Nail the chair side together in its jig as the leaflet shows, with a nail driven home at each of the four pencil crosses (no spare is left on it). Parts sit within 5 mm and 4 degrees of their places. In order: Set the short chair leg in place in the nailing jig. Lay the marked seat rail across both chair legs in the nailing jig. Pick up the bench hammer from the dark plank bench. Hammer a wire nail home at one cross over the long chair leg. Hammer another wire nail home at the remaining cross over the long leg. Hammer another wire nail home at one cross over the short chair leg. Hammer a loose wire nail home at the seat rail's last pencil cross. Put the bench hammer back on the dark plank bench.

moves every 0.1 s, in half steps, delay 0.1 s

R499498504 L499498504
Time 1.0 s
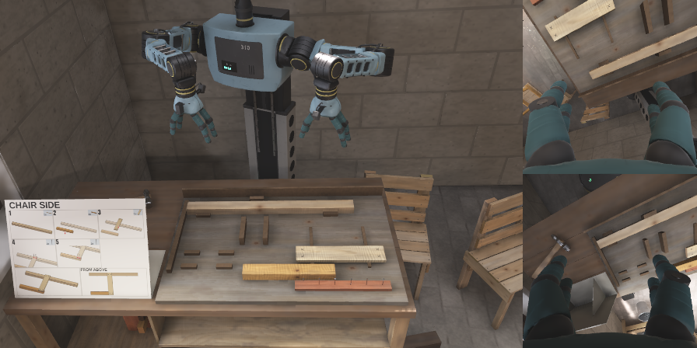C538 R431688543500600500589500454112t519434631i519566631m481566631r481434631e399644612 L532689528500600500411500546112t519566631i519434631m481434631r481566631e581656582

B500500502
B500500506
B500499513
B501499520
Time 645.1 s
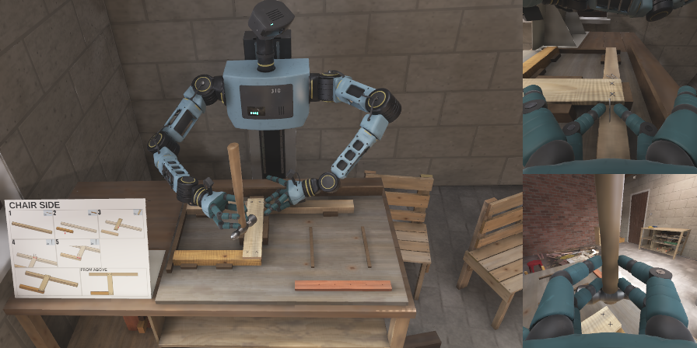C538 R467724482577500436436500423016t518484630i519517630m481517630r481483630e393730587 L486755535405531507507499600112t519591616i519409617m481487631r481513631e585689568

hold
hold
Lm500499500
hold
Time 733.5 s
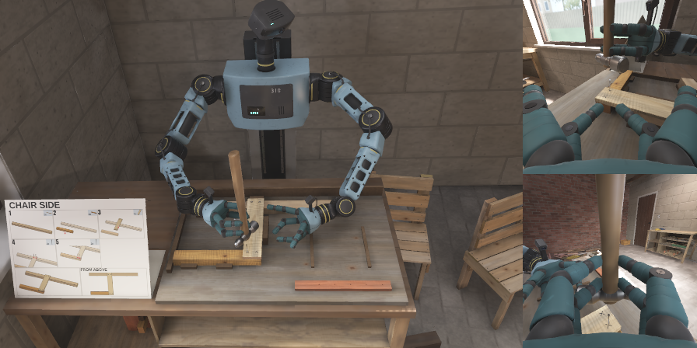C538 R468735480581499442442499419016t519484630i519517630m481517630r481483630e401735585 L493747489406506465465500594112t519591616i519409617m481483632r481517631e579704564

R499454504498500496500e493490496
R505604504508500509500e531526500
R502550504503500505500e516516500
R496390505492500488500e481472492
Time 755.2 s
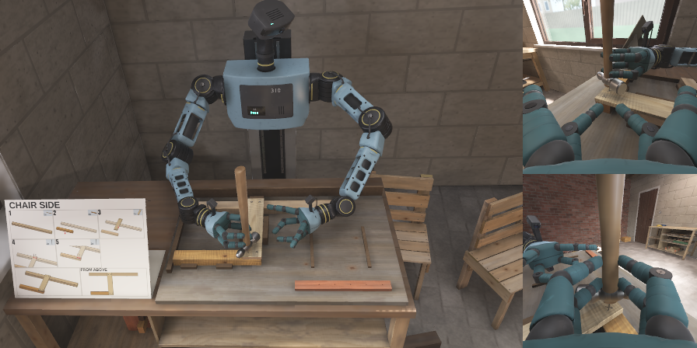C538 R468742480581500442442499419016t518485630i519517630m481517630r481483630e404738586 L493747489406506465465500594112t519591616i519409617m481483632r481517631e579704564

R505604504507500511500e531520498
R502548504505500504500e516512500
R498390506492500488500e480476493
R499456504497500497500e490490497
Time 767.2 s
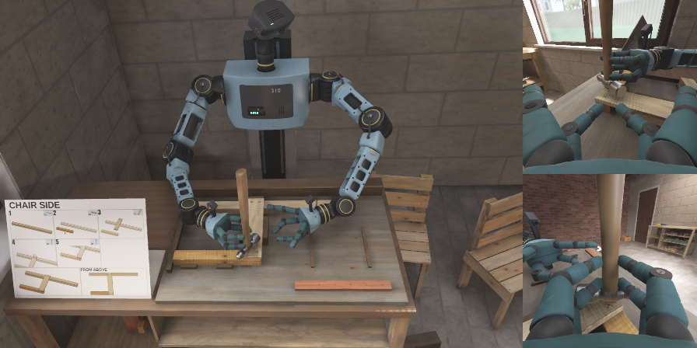C538 R468743480581500442442499419016t518484630i519517630m481517630r481483630e405739586 L493747489406506465465500594112t519591616i519409617m481483632r481517631e579704564

R505602504508500509500e534520497
R502548504503500503500e516512500
R496390507492500488500e478476495
R499456504497500497500e490492497
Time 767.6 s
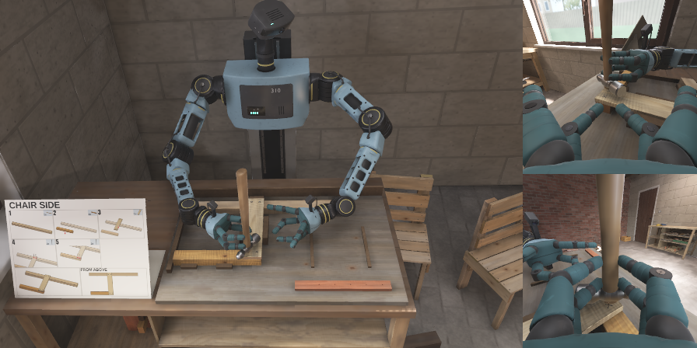C538 R468743480581500442442499419016t518484630i519517630m481517630r481483630e405739586 L493747489406506465465500594112t519591616i519409617m481483632r481517631e579704564

R506604502507498511500e534520497
R502548504505500504500e517514499
R496388507493500489500e478474495
R499456504498500496500e490490499
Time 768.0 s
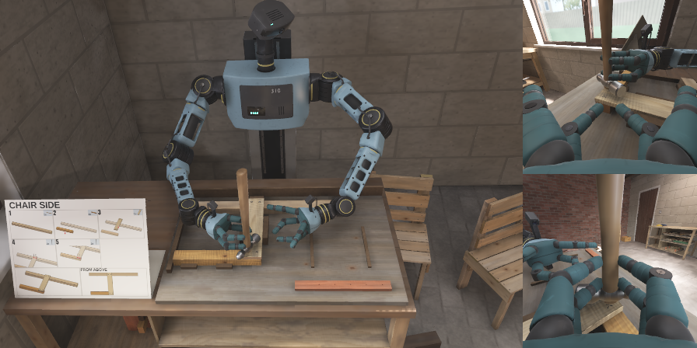C538 R468743480581500442442499419016t518484630i519517630m481517630r481483630e405739586 L493747489406506465465500594112t519591616i519409617m481483632r481517631e579704564

R506604502507500511500e534520497
R502550504502500504500e516514500
R496390507491500489500e478476495
R499456504497500497500e489490498
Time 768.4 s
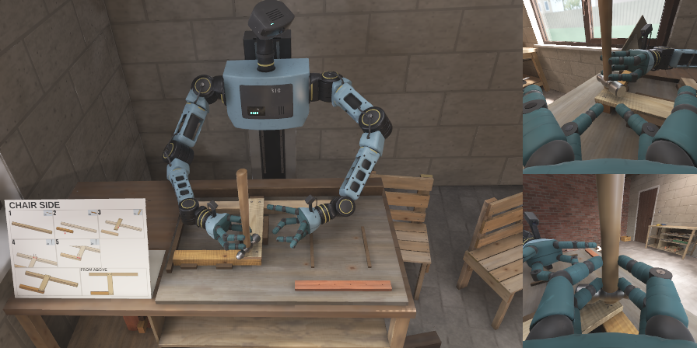C538 R468743480581500442442499419016t518484630i519517630m481517630r481483630e405739586 L493747489406506465465500594112t519591616i519409617m481483632r481517631e579704564

R506604502508500509500e532518496
R502548504505500504500e516512500
R496388507492500488500e478476495
R498456506498500496500e491492498
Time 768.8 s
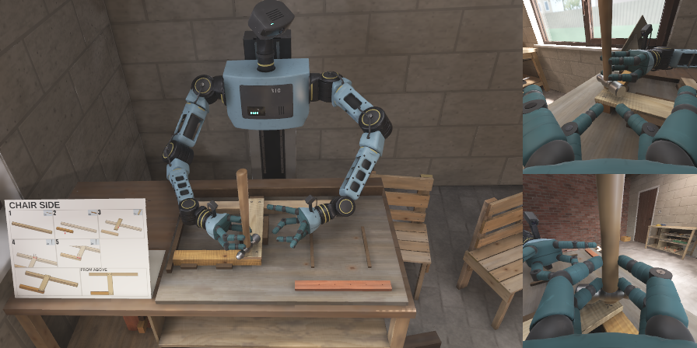C538 R469743480581500442442499419016t518484630i519517630m481517630r481483630e405739586 L493747489406506465465500594112t519591616i519409617m481483632r481517631e579704564

R506604502507498511500e534520497
R503550503503498505500e517512499
R498390506492500488500e478476495
R499456504498500496500e489488498
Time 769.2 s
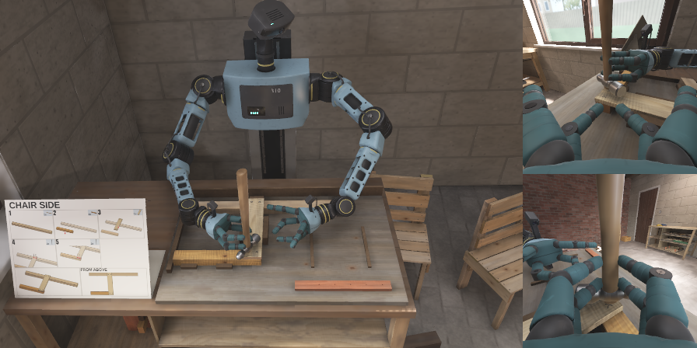C538 R468741480581499442442499419016t518484630i519517630m481517630r481483630e403738586 L493748489406506465465500594112t519591616i519409617m481483632r481517631e579704564

R505604504508500509500e533518499
R502548504503500505500e516512500
R496390507491500489500e478476495
R499456504497500497500e489492498
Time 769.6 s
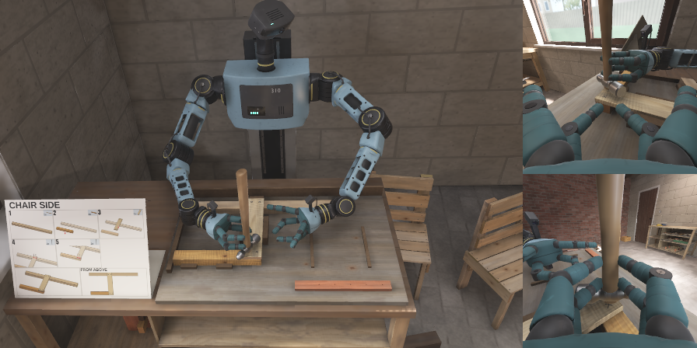C538 R468743480581500442442499419016t518484630i519517630m481517630r481483630e405739586 L493747489406506465465500594112t519591616i519409617m481483632r481517631e579704564

R505604504508500509500e531520498
R502548504505500504500e516514500
R496388507492500488500e478476495
R499456504498500496500e491490498
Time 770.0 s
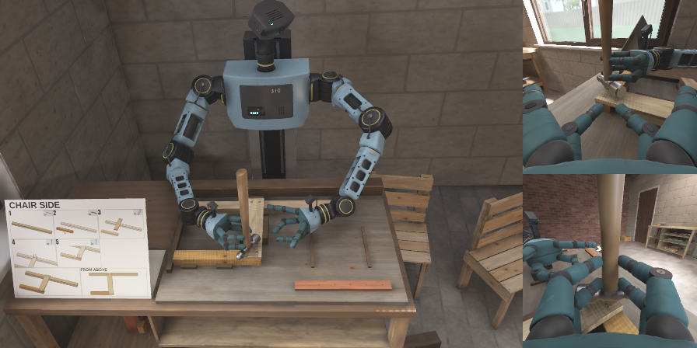C538 R468741480581499442442499419016t518484630i519517630m481517630r481483630e403738586 L493748489406506465465500594112t519591616i519409617m481483632r481517631e579704564

R506604502507500511500e534520497
R503550503503500505500e517512499
R496390507492500488500e478476495
R498456506498500496500e490492499
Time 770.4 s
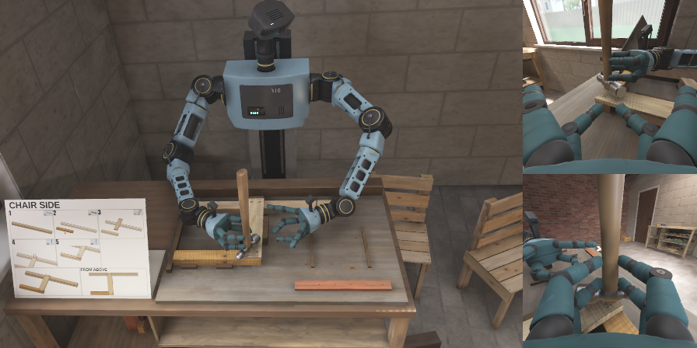C538 R468744480581500442442499419016t518484630i519517630m481517630r481483630e405739586 L493747489406506465465500594112t519591616i519409617m481483632r481517631e579704564

R505604504508498509500e534520497
R505548504503498505500e517512499
R498388506491500489500e478474495
R499456504497500497500e489490498
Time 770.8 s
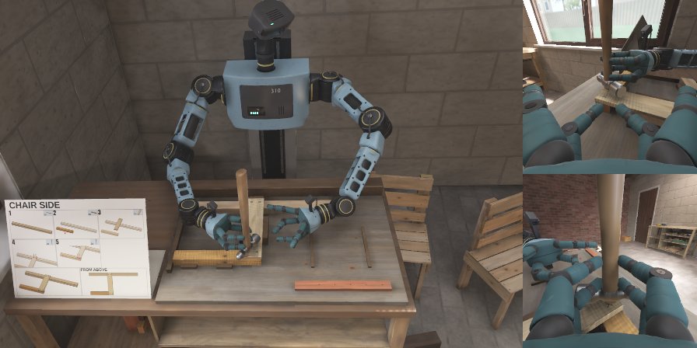C538 R468744480581500442442499419016t518484630i519517630m481517630r481483630e405739586 L493747489406506465465500594112t519591616i519409617m481483632r481517631e579704564

R505604504508500509500e534520497
R502550504505500504500e516514500
R496390507492500488500e478476495
R499456504497500497500e490490497
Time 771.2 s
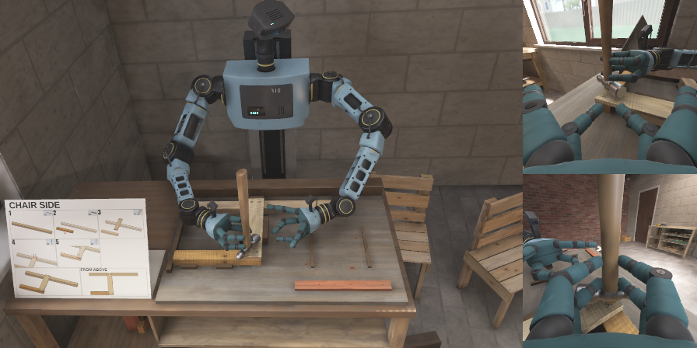C538 R468744480581500442442499419016t518484630i519517630m481517630r481483630e405739586 L493747489406506465465500594112t519591616i519409617m481483632r481517631e579704564

R506604502507500511500e534518497
R503548503505500504500e517512499
R496378507492500488500e474472494
R497386510494500492500
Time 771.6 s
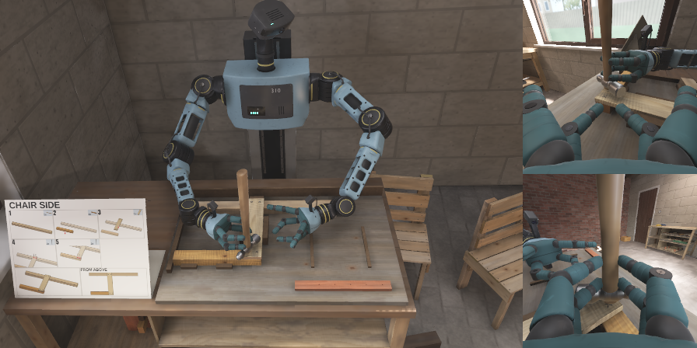C538 R468744480581500442442499419016t518484630i519517630m481517630r481483630e405739586 L493747489406506465465500594112t519591616i519409617m481483632r481517631e579704564

R502502513502498504500
R505586507506500508500
R503584503
R502550501502500501500
